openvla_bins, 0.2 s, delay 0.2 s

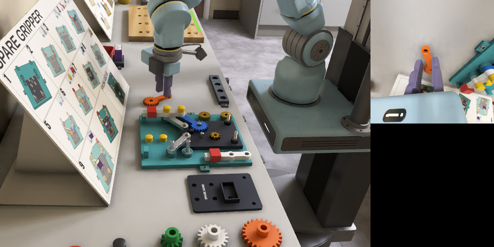R -48 -81 946, -7 83 56, 67 45 -60, 19. Camera 1337, 7 -83 -55

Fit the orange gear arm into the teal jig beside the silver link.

126 129 130 128 128 128 24
